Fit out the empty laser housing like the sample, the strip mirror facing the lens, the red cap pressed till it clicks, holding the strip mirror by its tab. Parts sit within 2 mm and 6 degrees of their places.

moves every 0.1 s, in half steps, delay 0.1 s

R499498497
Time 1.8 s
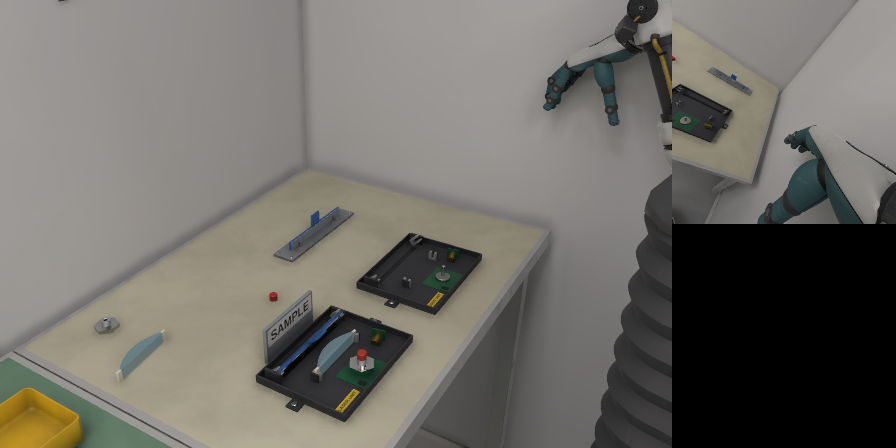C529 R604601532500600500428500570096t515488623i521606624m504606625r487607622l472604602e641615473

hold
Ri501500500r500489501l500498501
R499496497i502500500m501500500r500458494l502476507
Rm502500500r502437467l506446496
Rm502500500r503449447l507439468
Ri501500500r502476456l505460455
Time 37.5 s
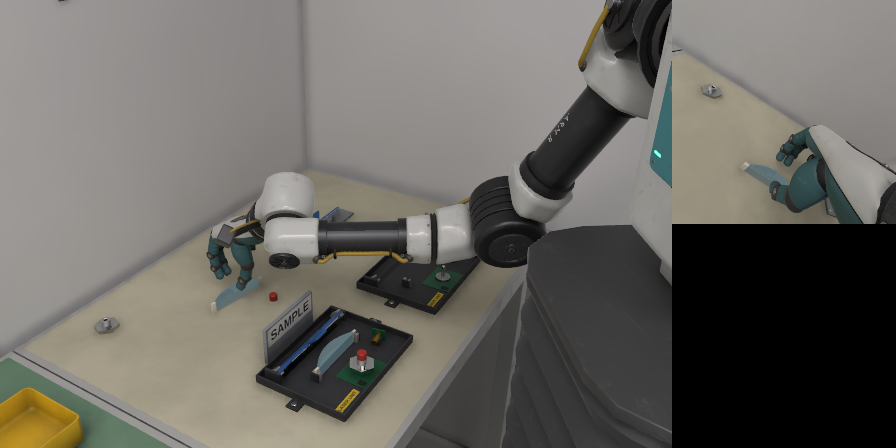C529 R454657491490599510427486567028t515525624i523568626m507569625r490541566l479539560e555610449

R464496453500490500500 B498497478
R462496448500490500500 B498497478
R462498448500490500500 B497497477
R461496446500492500500 B497496476
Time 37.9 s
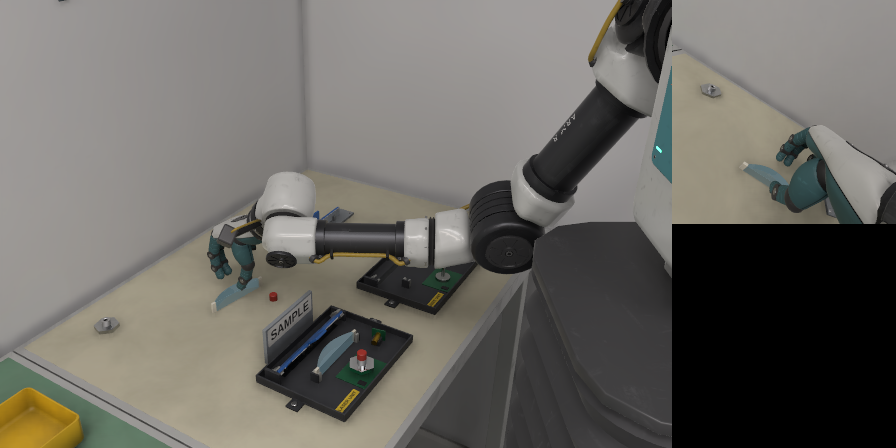C529 R454657491490599509427486567028t515525624i523568626m507569625r490541566l479539560e554610445

R461494446500492500500 B498496476
R462496448500490500500 B498497476
R461496450500490500500 B497497476
R461496446499490502500 B497497476
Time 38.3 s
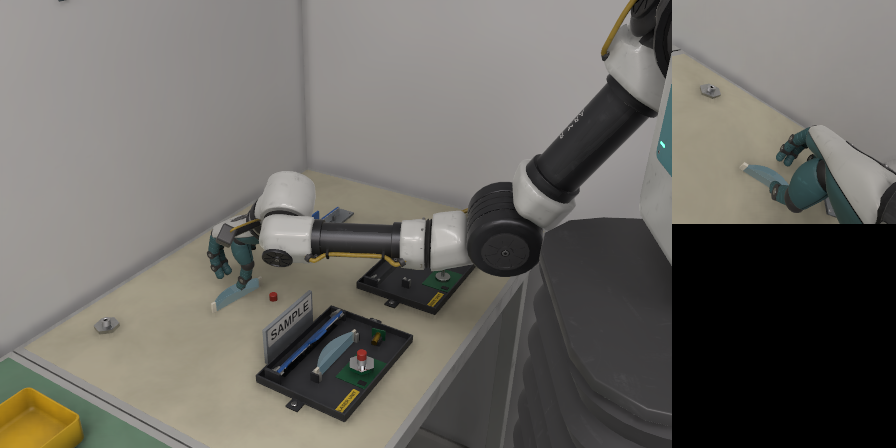C529 R454657491490599509427486567028t515525624i523568626m507569625r490541566l479539560e552608442

R464494449501492503500 B498496478
R466496454502492501500 B498497479
R466498456500492500500 B498497480
R469496459500492500500 B498497481
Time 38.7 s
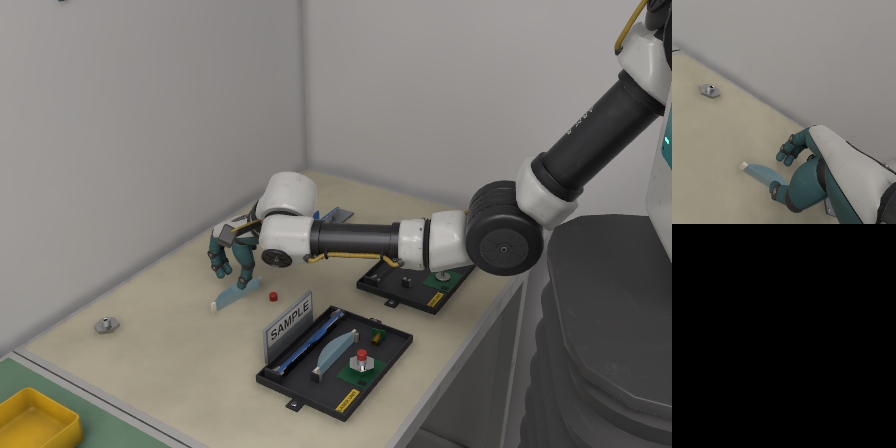C529 R454657491489599510427486567028t515525624i523568626m507569625r490541566l479539560e552606440

R473494460500492500500 B498497483
R475496465500494500500 B498498484
R478496470500496500500 B499498486
R483496476500496500500 B499499489
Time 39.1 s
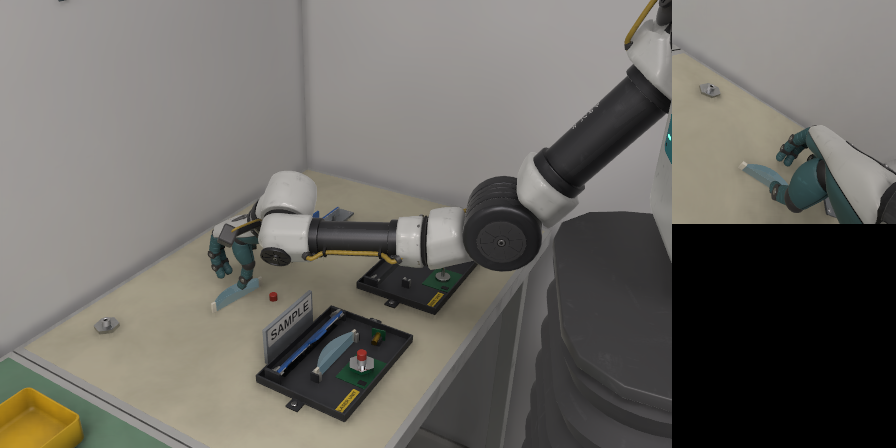C529 R455657492490599510427486567028t515525624i523568626m507569625r490541566l479539560e551603439

R486498479500496500500 B499499491
R490496484 B499499493
R495494490499498502500 B500499496
hold
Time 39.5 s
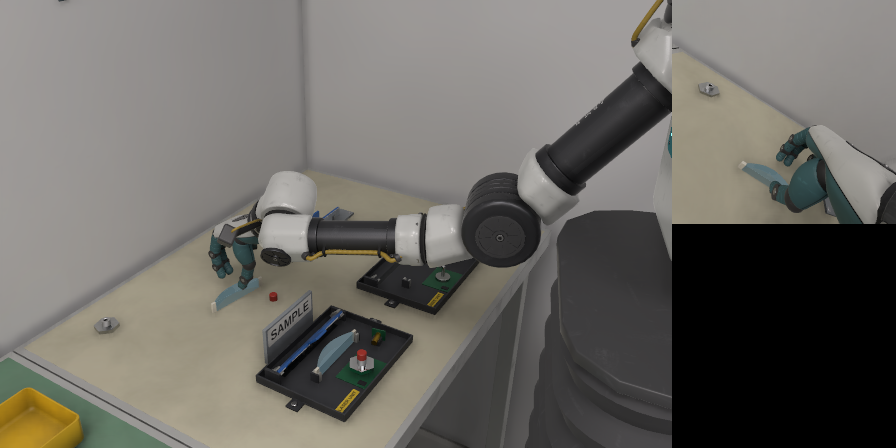C529 R455657492490599510428486567028t515525624i523568626m507569625r490541566l479539560e550602439

hold
hold
R501496496
hold
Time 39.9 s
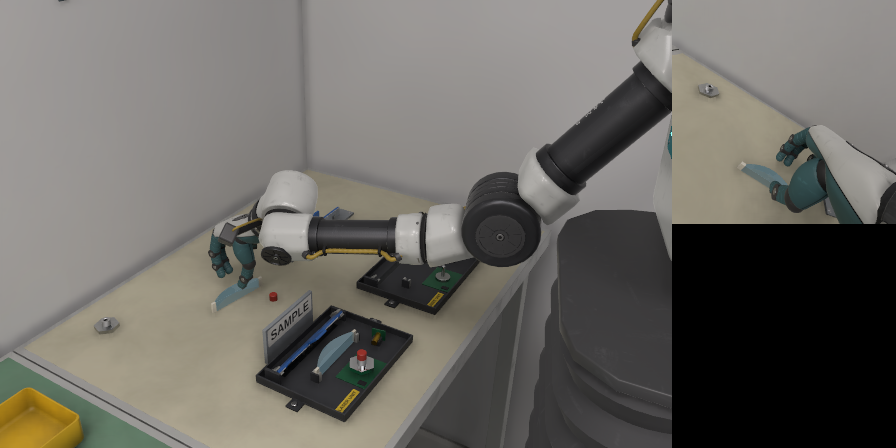C529 R455657492489599509427486567028t515525624i523568626m507569625r490541566l479539560e551603439

hold
hold
R501500496
R501502496
R501506496
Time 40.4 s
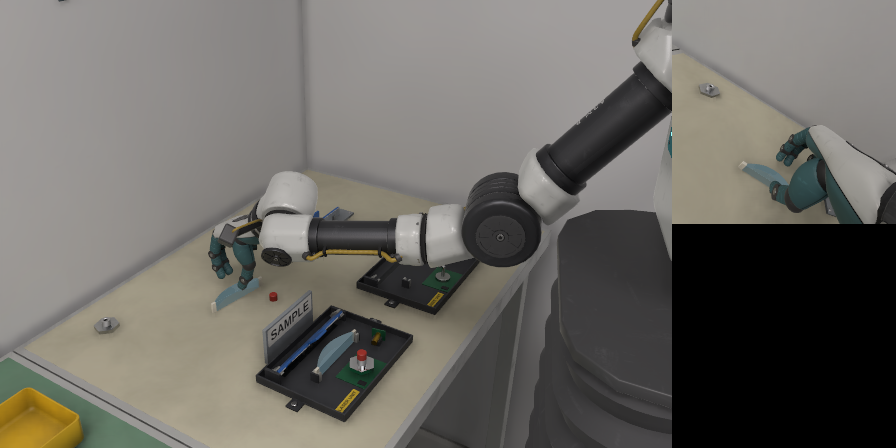C529 R455658491489599509427486567028t515525624i523568626m507569625r490541566l479539560e550603439

R501510496
R501514496
R501516496
R501514496
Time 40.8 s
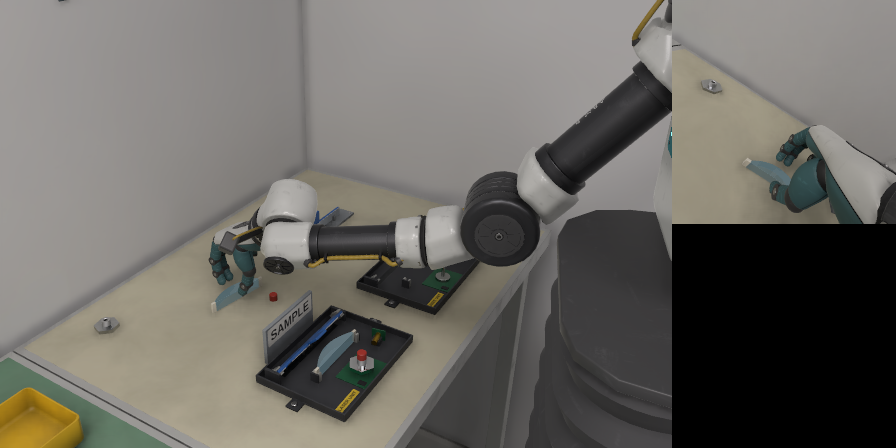C529 R455661491489599509427486567028t515525624i523568626m507569625r490541566l479539560e550602439

R501510498
R501504498
R503500499
hold
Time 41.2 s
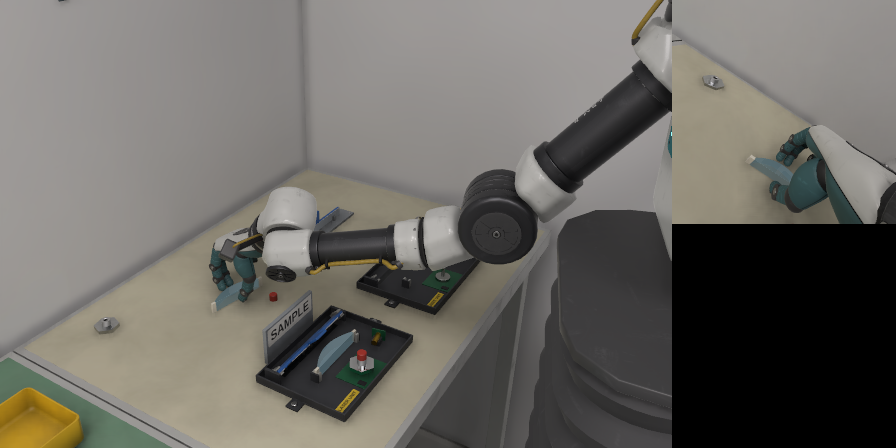C529 R454663491489599509427486567028t515525624i523568626m507569625r490541566l479539560e549602439

Rt500504500i500494499m500495500
R501498498
Ri500495500m500495500
Rt499503500i500496500m500495500
Rt499503500i500496500m500495500
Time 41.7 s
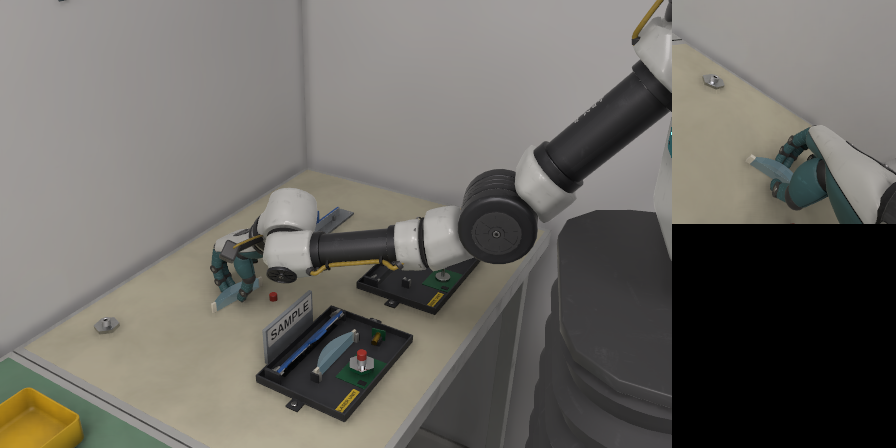C529 R454664491489599509427486567019t516529624i524563625m507564625r490541566l479539560e549602439

Rt500503500i500495500m500495500
Rt500501500i500499500m499499500
Rt501505499i500499499m499498499r500500499l500501499
R503496497t501509498i499497499m499497498r500500497l501500497
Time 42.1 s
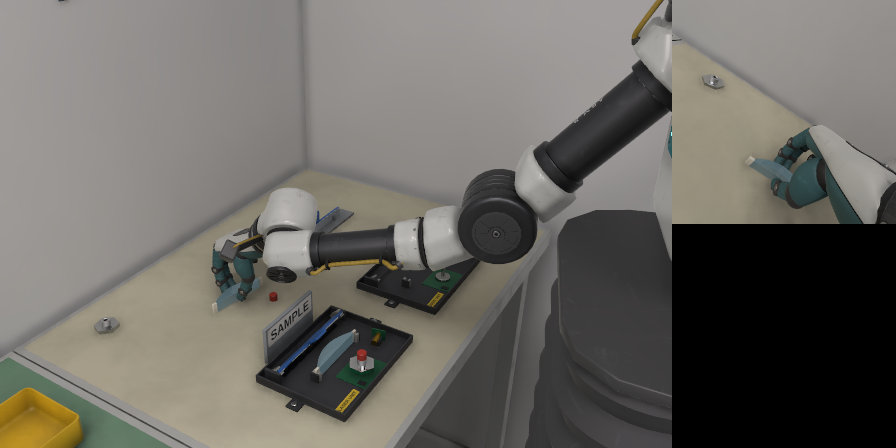C529 R454663491489599509427486567016t515529624i524560626m506561626r490541566l479539560e549602439

R503492497i499497499
R501486498t500509498i499495499m500496498r500500497l501500497
R501478498m500495499r500500497l500500497
R501474496
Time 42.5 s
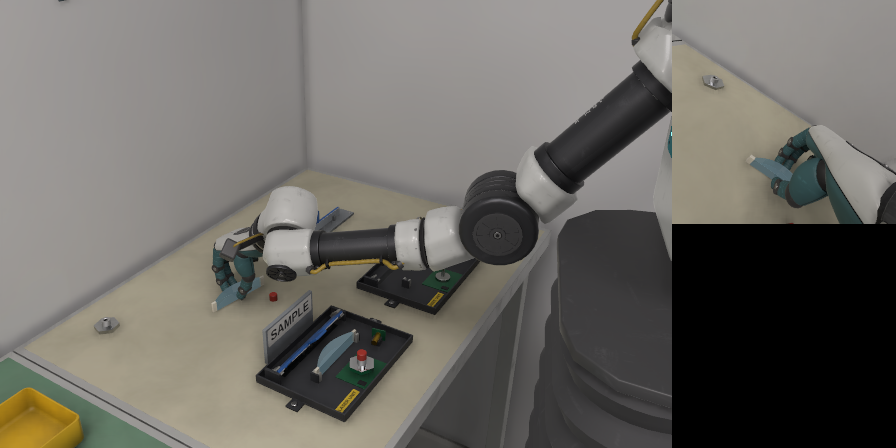C529 R455662491489599509427486567015t515531624i523560625m506560625r490541563l479539556e550602439

R501476496r500500497l500500498
R501476498m500496498r500500497l500501498
R501482498
R503488499r500501497l500501498
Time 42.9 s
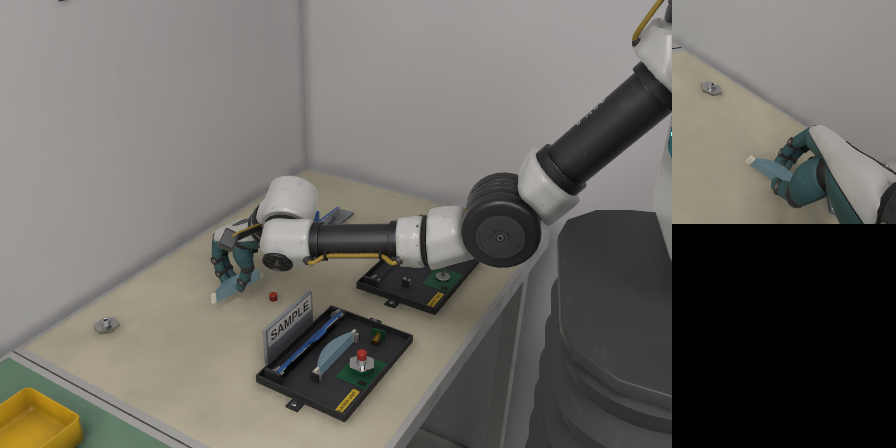C529 R454658491489599509427486567014t515530624i523560625m506560626r491540559l479540554e551603438

hold
hold
R501496498r499501499l500501499
hold
hold
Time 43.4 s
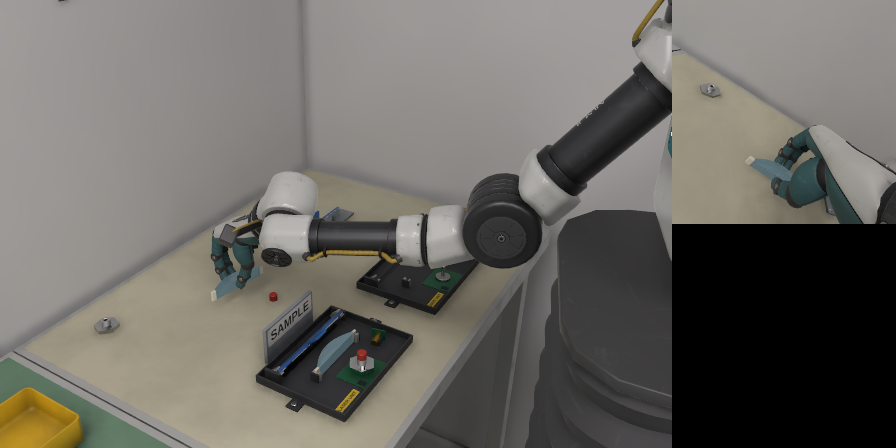C529 R455657491489599509427486567014t515530624i523560625m506560625r490542556l478541551e551603438

hold
R503496497r500501499
hold
R503496497
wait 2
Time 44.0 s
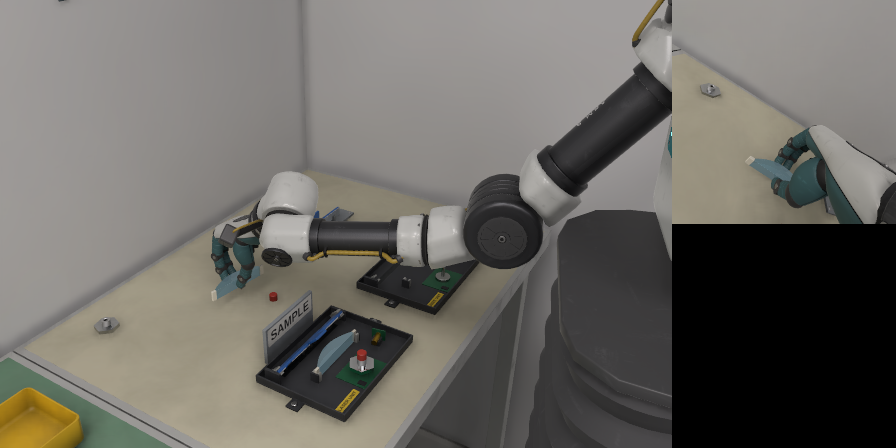C529 R455657491489599509427486567014t515530624i523560625m506560625r490543556l478541551e551603438

R503490499
R504484499
R513478500
R525476501501498503500
R538474506503498509500
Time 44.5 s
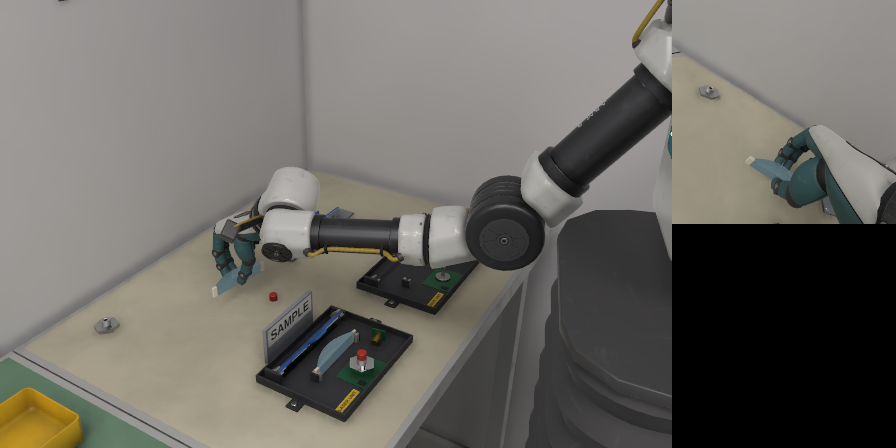C529 R456655491489599509427486567014t515530624i523560625m506560625r490543556l478541551e552604438

R551474510505498516500
R567474513510496522500
R583476516512494523500
R595480517512494514500
